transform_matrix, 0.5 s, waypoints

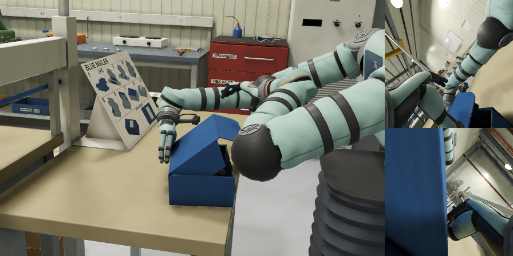R 580 0 861, -5 42 -91, -10 90 42, 6, tips 14 30 104, 17 48 105, 3 49 105. L 411 -62 998, 47 -34 -82, -65 50 -58, 81, tips 13 23 96, 17 -93 103, 3 -91 105. Base. Camera 317 976 1255, 19 -94 -29, -98 -21 4
right matrix: -0.994 -0.101 -0.048 0.580 -0.112 0.901 0.419 0.000 0.001 0.422 -0.907 0.861; gripper: 0.006; thumb: 0.014 0.030 0.104; index: 0.017 0.048 0.105; middle: 0.003 0.049 0.105
left matrix: -0.602 -0.647 0.468 0.411 -0.798 0.499 -0.339 -0.062 -0.014 -0.577 -0.816 0.998; gripper: 0.081; thumb: 0.013 0.023 0.096; index: 0.017 -0.093 0.103; middle: 0.003 -0.091 0.105
base: 0.000 0.000 0.000

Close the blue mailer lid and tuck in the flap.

right matrix: -0.995 -0.092 -0.042 0.579 -0.101 0.902 0.420 0.001 -0.001 0.422 -0.907 0.861; gripper: 0.007; thumb: 0.013 0.029 0.105; index: 0.018 0.049 0.106
left matrix: -0.830 -0.481 0.281 0.371 -0.555 0.758 -0.343 -0.073 -0.048 -0.441 -0.896 0.991; gripper: 0.080; index: 0.017 -0.071 0.105; middle: 0.003 -0.072 0.105
